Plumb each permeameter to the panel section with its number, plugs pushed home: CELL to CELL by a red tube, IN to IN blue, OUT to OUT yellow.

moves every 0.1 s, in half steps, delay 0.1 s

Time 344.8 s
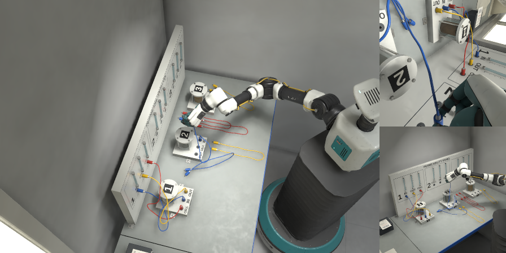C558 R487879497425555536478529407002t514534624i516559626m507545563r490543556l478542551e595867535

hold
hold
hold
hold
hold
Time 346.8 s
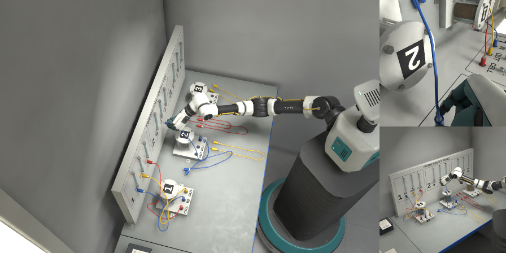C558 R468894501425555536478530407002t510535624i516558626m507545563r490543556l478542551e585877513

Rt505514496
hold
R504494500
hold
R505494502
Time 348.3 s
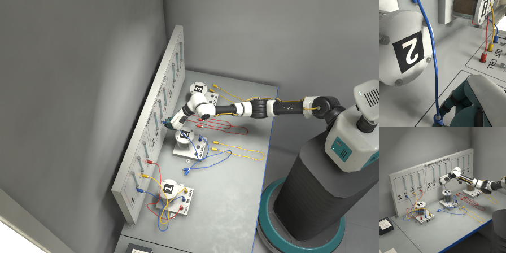C558 R465894502425555536477529407002t514534625i516559626m507545563r490543556l478542551e583876510

R499494503t502517494i503483493
R496494502t503520493i504480492
Rt502523491i504477490
R496496502t503526489i504474488
R496496502t503529488i502472486
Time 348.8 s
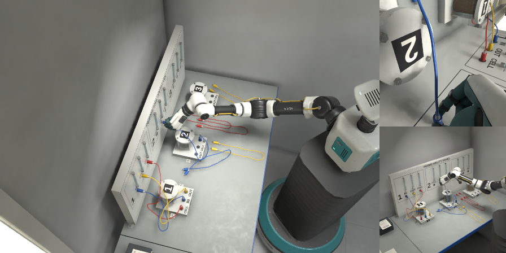C558 R465894502425555536477529407002t514535624i519558626m507545563r490543556l478542551e582876509

R495496503t504531486i503469484
hold
R493496503t505531486
R491494504
R489494505
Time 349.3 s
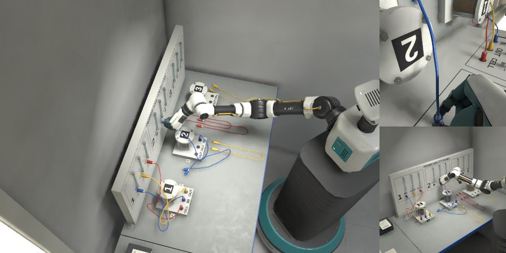C558 R464894502425555536477529407001t514535624i517558626m507545563r490543556l478542551e581875509

R489494505
hold
R488496508
hold
hold
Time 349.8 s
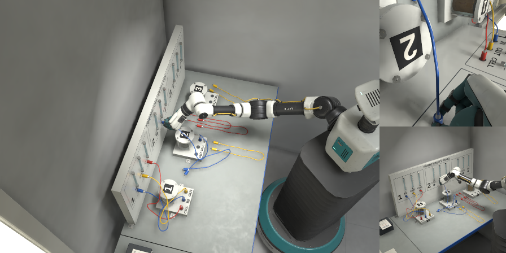C558 R464894502425555536477529407001t515535624i517558626m507545563r490543556l478542551e580875508

hold
hold
R487494506501502502500
R486494507
R486494507
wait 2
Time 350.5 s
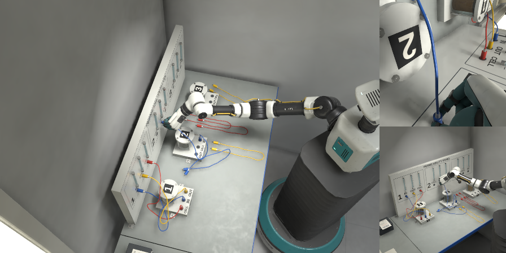C558 R463894502425556536477529407001t517535624i517558626m507545563r490543556l478542551e580874507

R492496506t502524490i504476489
R500498504t500508497i501491497
R506498504503500507500t500499500i500501500
R512500501503496512500t500497500i501503500
R521500499504492518500t500495500i500504500
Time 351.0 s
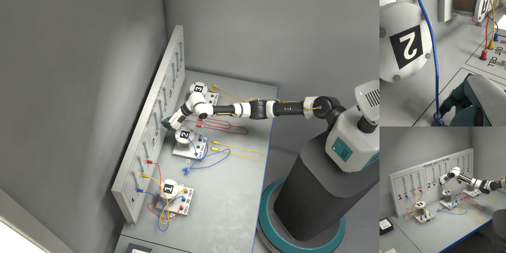C558 R463894502424554536476529407003t517535624i516560626m507545563r490543556l478542551e581875508

R529500495504490522500t499489500i499509499m500498503r500498504l500500503
R532498493505490524500t499491500i499509499m500499503r500499503l500499503
R526498494505490524500t499495500i499505499m500499507r500498507l501498506
R515498495503492516500m500500506r500499504l500499503
R507500497i500499500m499500506r500500504l500500503
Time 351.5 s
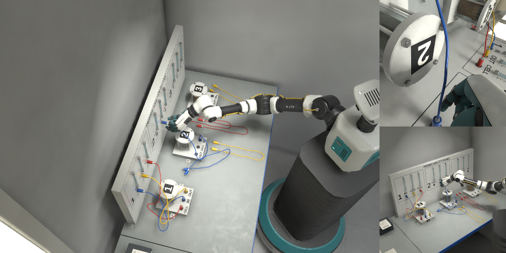C558 R468894501414539532478529407018t516524624i515570625m507544566r490542560l478540554e591880520

Rm499500505r500500502l500500502
Rm500500502r500500502
Rm500500502r500500502
Rt500501500r500499502l501499502
R502498499t500506499i500496499m500500499r500499500l501500500
Rt499510500i500491500m500500501r500499501l501500501
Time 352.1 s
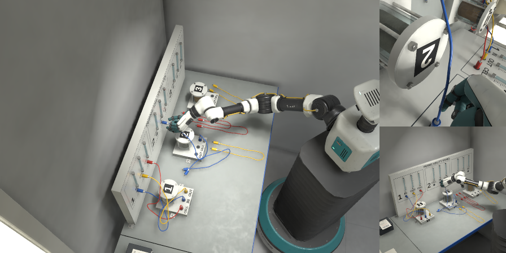C558 R468895501412537531479528406017t516525624i515569625m506543574r490541565l478539559e592880521

Rt499511500i500490500
Ri501491501
Rt500503500i500496500
Rt500499500i500499500
R502496499t501504499i501496499m500500499r500500499l500500499
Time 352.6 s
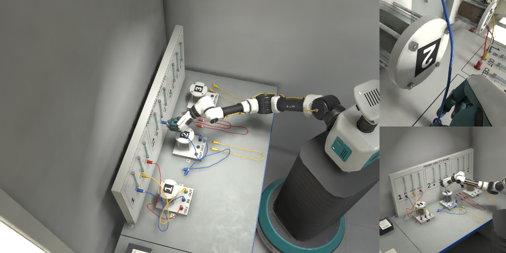C558 R468895501412537531479528406000t515536624i516558626m506543574r490540566l479539560e592880521

R500496500t500499500i500500501m500500499r500501500l500499500
R498492501t500503499i500497499r500500499
R495492503t501507498i501493497m500500497r500500497l500500498
R493492503t501508498i501492497l501500497
R492494502m500500497r500500497
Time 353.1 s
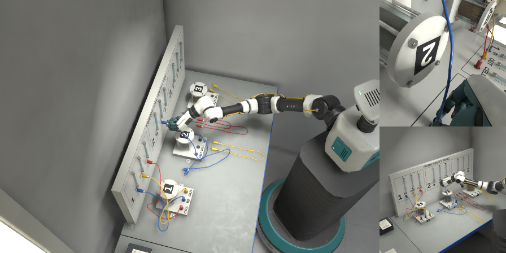C558 R467895501412537531479528406000t515537624i516556625m506543573r490540565l479539559e591880520

R490494503t500507498m500500497r500500497l501501497
R487496504t500505499i501494499m500500497
R486496507m500500497r500500497l500500498
R482496509m500500497r500501498l500500498
R478496509
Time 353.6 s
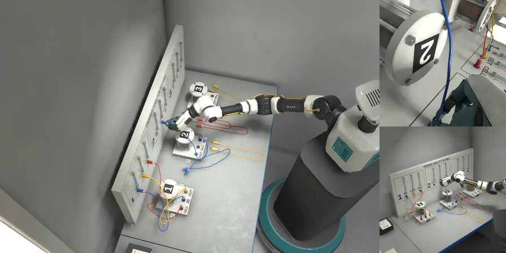C558 R467894501412537530479528406000t517538624i516556625m506544568r490540560l479540555e590880519

R478498509
Rt499506498m500501498r499501499l500501499
Rt498506498i500496498m500501499
Rt498505499i500496499l500501500
Rm500499501l500500501
Rt499506498i501494498r500500501
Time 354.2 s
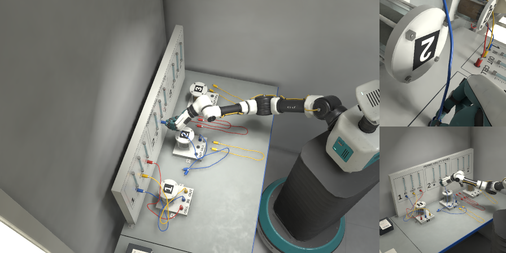C558 R466894501412537530479528406000t517537624i516556625m506545566r490542558l478541553e589879517

R487498506t498502499i500499499m500500502r500500502l501500502
R491498504t498494500i499506500m500500502l501498503
R499496503t498489501i499512501m500500507r501497504l501498504
R511494499t498488501i499512501r500497504
R533488491t499491500i499510500m500500505r500498503
R556482482t499497500i499503500r500500502l500500502
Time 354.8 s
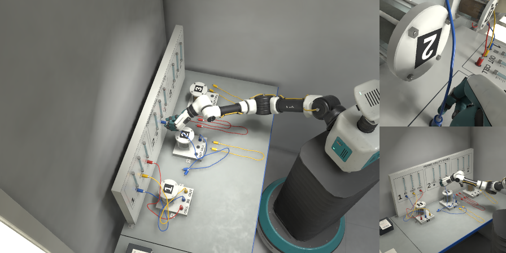C558 R465895502412537531479528406011t516529625i516566626m507544572r490539563l479539557e590879519

R559480480r500501501
R548484484i500498500r500501501
R524490491r500501501
R511496495r500501501
hold
